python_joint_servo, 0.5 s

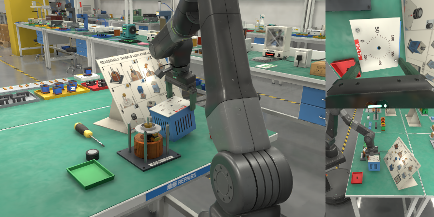R joints 55 35 80 -11 52 -105, 306 -520 126, 1 -27 -96, 83 -53 16, 109. Torso joints 347. Base. Camera 86 553 469, 25 -91 -32, -96 -26 1
arm.servo_j([0.957, 0.607, 1.404, -0.196, 0.907, -1.834])
arm.gripper.move(0.109)
torso.move(0.347)
base.move(0.000, 0.000, 0.000)

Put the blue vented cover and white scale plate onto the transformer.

arm.servo_j([0.784, 0.550, 1.590, -0.648, 0.843, -1.389])
arm.gripper.move(0.102)
